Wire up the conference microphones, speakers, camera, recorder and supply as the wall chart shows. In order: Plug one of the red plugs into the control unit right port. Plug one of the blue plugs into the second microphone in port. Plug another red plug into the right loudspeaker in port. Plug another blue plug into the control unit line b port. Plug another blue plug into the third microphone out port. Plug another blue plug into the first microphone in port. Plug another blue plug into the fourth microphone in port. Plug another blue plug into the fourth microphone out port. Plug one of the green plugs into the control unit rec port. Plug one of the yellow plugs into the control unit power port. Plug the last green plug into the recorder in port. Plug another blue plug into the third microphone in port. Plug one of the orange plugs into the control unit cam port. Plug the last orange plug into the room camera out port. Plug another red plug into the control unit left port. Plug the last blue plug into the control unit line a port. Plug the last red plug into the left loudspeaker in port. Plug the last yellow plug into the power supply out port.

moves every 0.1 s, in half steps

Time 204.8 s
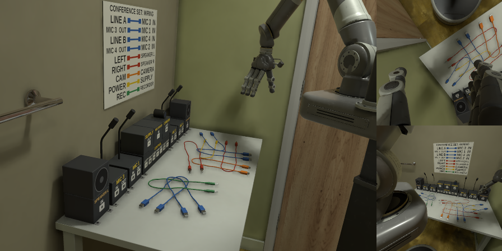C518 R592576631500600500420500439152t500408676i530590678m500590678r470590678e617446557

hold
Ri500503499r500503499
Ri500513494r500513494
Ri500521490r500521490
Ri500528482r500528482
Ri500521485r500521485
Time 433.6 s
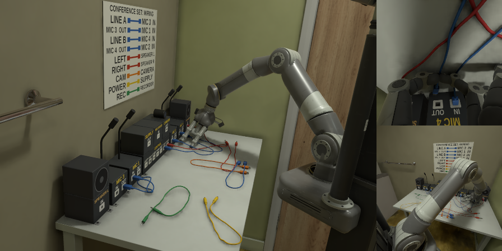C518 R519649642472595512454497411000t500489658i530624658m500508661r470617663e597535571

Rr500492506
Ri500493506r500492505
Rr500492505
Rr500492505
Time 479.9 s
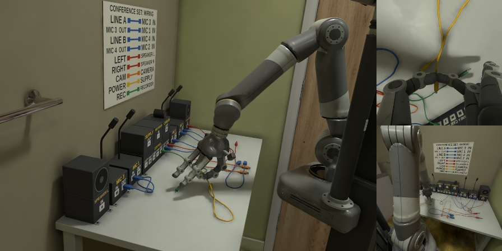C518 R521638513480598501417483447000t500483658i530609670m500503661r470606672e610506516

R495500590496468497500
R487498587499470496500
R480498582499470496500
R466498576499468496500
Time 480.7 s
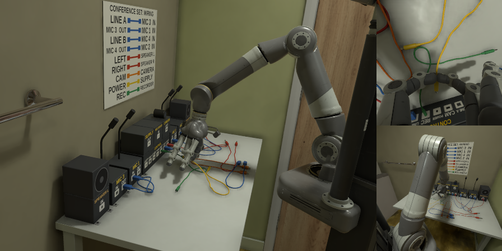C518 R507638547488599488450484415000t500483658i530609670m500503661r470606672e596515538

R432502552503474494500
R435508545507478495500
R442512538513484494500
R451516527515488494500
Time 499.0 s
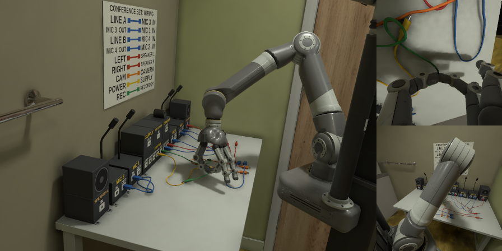C518 R528641527500598478578486440000t500488658i530594677m500507661r470594676e610520558

R516534517503502507500t500511493i500499500m500482488r500499500
R512530516503502505500
R509520509503500505500t500508495i500498501m500486491r500498501
R505510505i500499500m500487492r500500501
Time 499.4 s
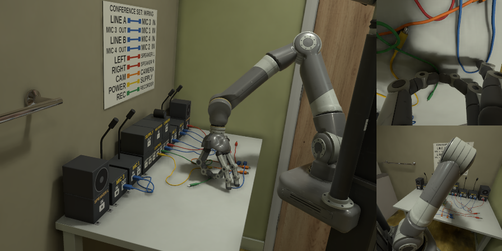C518 R531647530496598480578490438000t500488658i530594676m500507661r470593677e611520559

R504508503t500509494i500499501m500485490r500501500
Rt500510493m500483488
Rt500512493m500481487
Rt500513491i500499500m500479485
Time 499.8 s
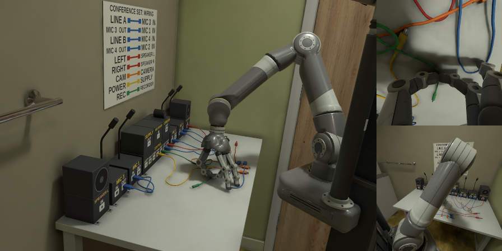C518 R531647530498598480578489438000t500488658i530595676m500507661r470594677e610520560

Ri500501500m500478484r500501499
Rt500508494i500506497m500485489r500509496
Rt500499498i500511495m500500496r500517491
Rt500492499i500526484m500511498r500526483
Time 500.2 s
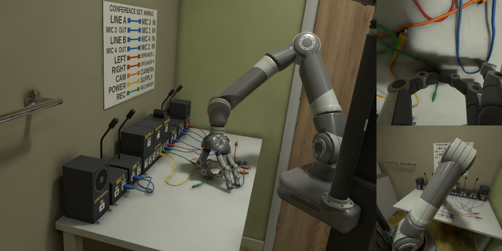C518 R531648530498598480578489438000t500488658i530599674m500507661r470601673e610520560

Rt500491500i500524484m500513499r500522485
Rt500491501i500519486m500512501r500515488
Rt500495501m500505501r500508494
Rt500498500
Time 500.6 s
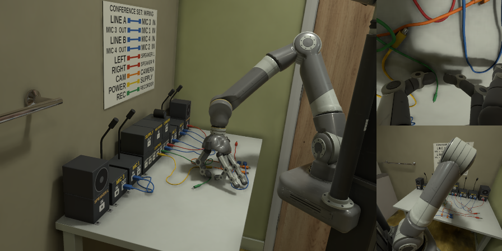C518 R531648530496598481578491439016t500479658i530623658m500519660r470622659e611520559

Rr500504496
Rr500503497
hold
R500496500r500503497
R498492498
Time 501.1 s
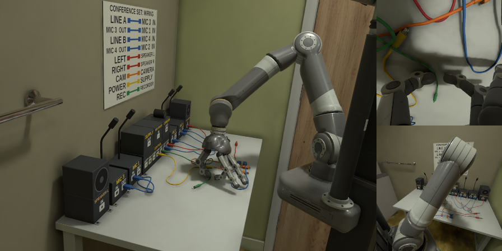C518 R531648530496598481579491439017t500479658i530625657m500519660r470622659e611520559

R495486495
R493478493
R495464493
R497454493
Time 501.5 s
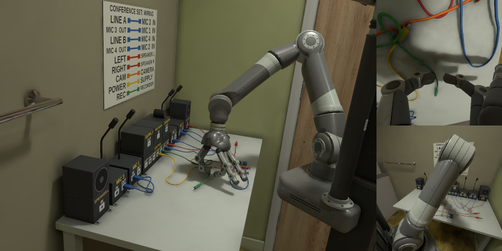C518 R530642529496598481579491439017t500479658i530625657m500519660r470622659e613518557

R497454493
R497460495
R498472498
R500486500
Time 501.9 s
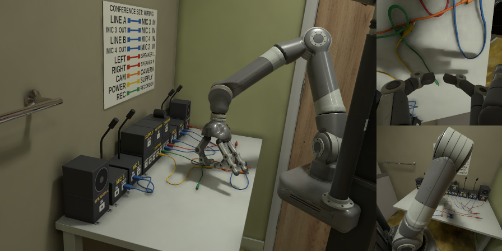C518 R529634528496598481579491439017t500479658i530625657m500519660r470622659e616515553

R500494500
hold
R500500500
hold
Rt500499500m500502500
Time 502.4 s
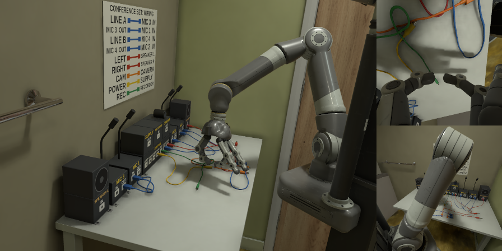C518 R529633528496598481579491439017t500479658i530625657m500519660r470622659e617515553

R498500498
R493500495502496500500
R484498485502488502500t500499500
R477496478501480504500
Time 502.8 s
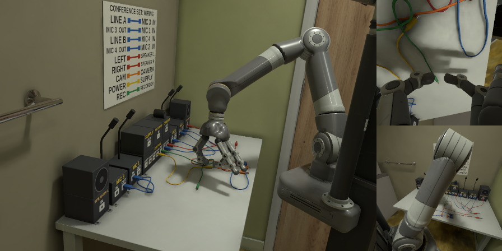C518 R527633526496598481582493444020t500478658i530625657m500521660r470622659e615516553

R468496471503472505500
R465498466503470505500
R466498469503474505500
R473496476501478506500
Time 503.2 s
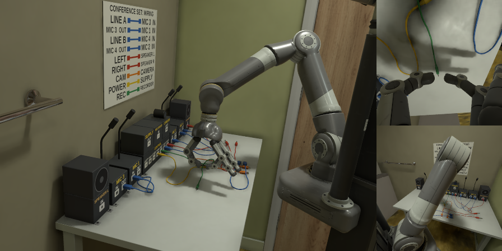C518 R519632519497598483593497462020t500478658i530625657m500521660r470622659e607519555

R482496483501484504500
R491498493500492502500
hold
R500500500
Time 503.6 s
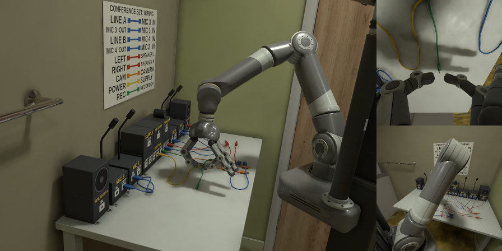C518 R518632518496598483595498468020t500478658i530625657m500521660r470622659e605520556

hold
hold
R500502500
R500508500
R500518498
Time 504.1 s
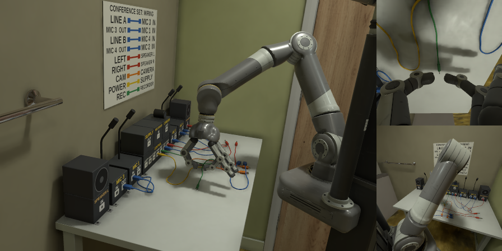C518 R518633517496598483595498468020t500478658i530625657m500521660r470622659e604520556

R501528496502498500500
R499536496
R499542496
R500542498
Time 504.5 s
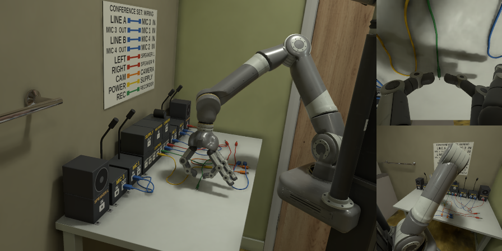C518 R517642516496599483595498469020t500478658i530625657m500521660r470622659e600523558

R500538498
R500532500
R500524500
R502516500
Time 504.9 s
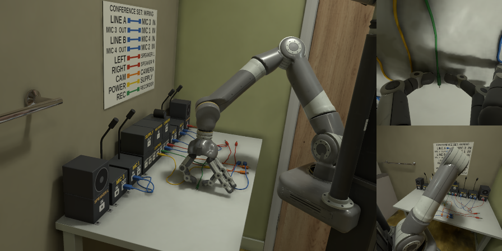C518 R517648516496599483595498468020t500478658i530625657m500521660r470622659e596526559

R500512500
R500508500
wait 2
R502502502t500499501
R501500504
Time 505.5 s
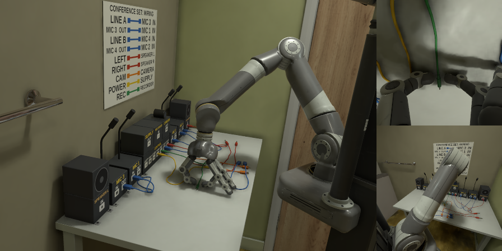C518 R517649516496599483595499468019t500478657i530625657m500520660r470622659e596526560

R501502506m500500501
R501504506
hold
hold
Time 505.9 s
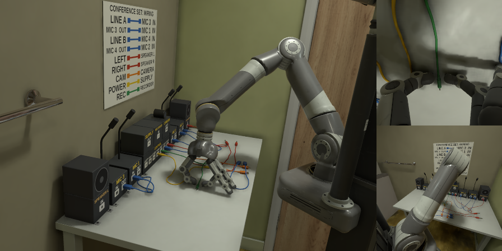C518 R517649517496599483595499468019t500478657i530625657m500520660r470622659e596526560

Rt500498502
hold
R502504502m500501501
hold
Rt500503501m500496500r500503497
Rt500504501
Rm500495500
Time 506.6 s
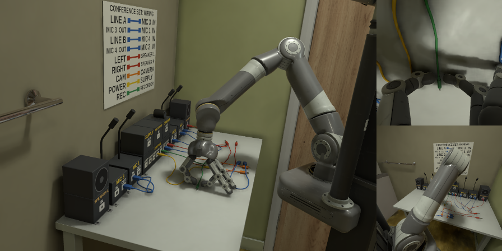C518 R517649517496599484595499468013t500480657i530625657m500517660r470622660e596526560

Rt500503500m500496500r500503497
Rt500503501m500496501
R502502498m500496501
Rt500503501m500496501
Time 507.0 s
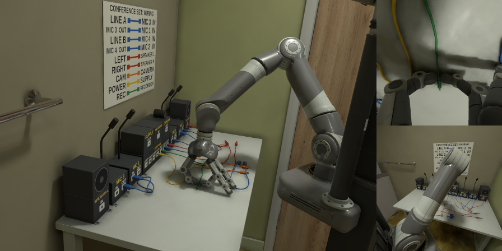C518 R517649517496599484595499468006t500484657i530625657m500512660r470621660e596526560

Rt500503500m500495500
Rt500504500m500495500
Rm500495500
Rt500501499i500499501m500497498
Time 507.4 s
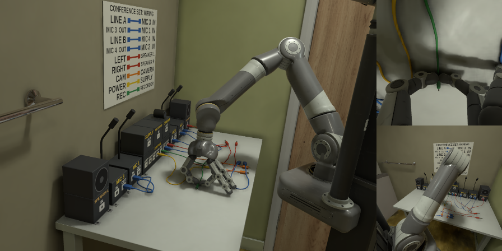C518 R518649517496599484595499468000t500486658i530625657m500509660r470621660e596526560

R500504500t500502499i500496503m500494497r500501499
Rt500503498i500495505r500499500
Ri500494505m500493497r500499501
R500502498t500504498i500493506m500492496r500499500
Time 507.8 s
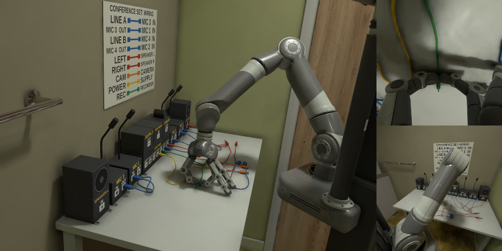C518 R518649517496599484595498468000t500486657i530623658m500508660r470617664e596526560

R501502496
Rt500505498i500492506m500491495r500499500
Rr500494504
hold
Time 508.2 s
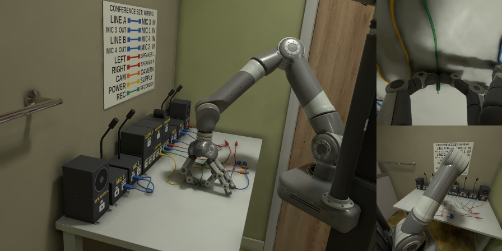C518 R518649517497599483595497469000t500486657i530621660m500508660r470615665e596526560

Rt500507497i500492506m500489494r500493505
Rm500488493r500494504
R498500500t500507496r500495504
R498498500t500508496m500487492r500495503
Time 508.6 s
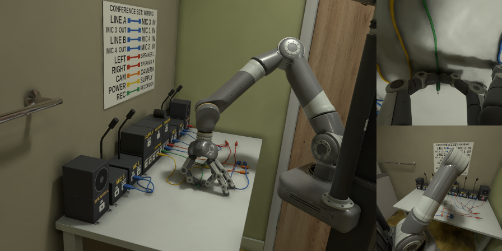C518 R518649517497599483595497469000t500486657i530620661m500508660r470608669e596526560

R496494499
R496486499t500509495i500492506m500485491r500497502
R498478500498506498500i500492506r500497502
R500472500495512491500i500492505r500495503
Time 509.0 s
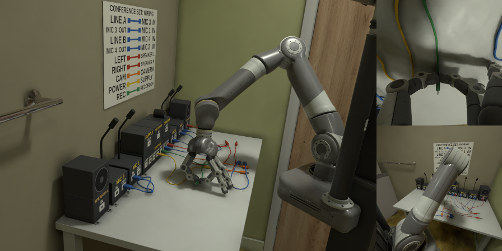C518 R517645517498598483594495466000t500487658i530612667m500508660r470604672e597525559

R500468498494518485500t500506497i500492505m500490494r500494503
R500468498492522483500i500492505
R498476498494518487500i500492505m500489494r500495502
R500488500495510493500t500508496i500492505m500487493r500495502
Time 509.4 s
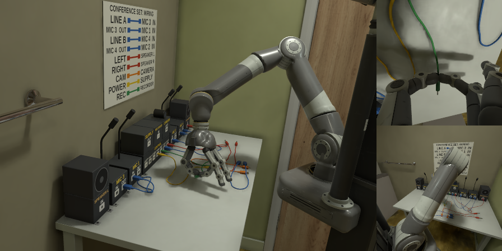C518 R517639516506597478587484454000t500487658i530603673m500507660r470598675e596525559

R500494498t500507496i500492504m500488493r500495502
R500498500t500506497m500490494
Ri500497501
Ri500497501
Rt500508496i500499500m500488493
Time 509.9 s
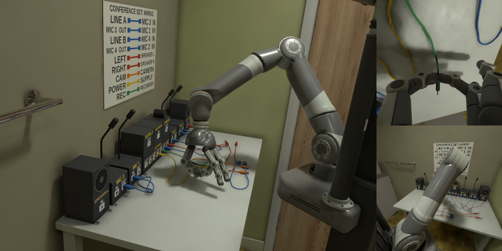C518 R518639516506597477587483453000t500486658i530595676m500507660r470595676e596526559

R500500500500502500500t500509495m500486491
R500500500500506500500
R500498502500516500500
R498496502500526500500
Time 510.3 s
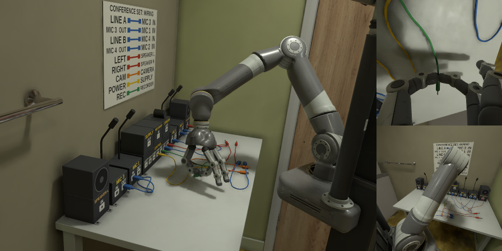C518 R517639516504597476582483445000t500487658i530595676m500507661r470595676e597525559

R495494503500538500500t500510494m500484490
R495494505500552500500t500512493m500481488
R493496507500562500500t500514491m500479485
R491496509500568500500t500515490m500476483
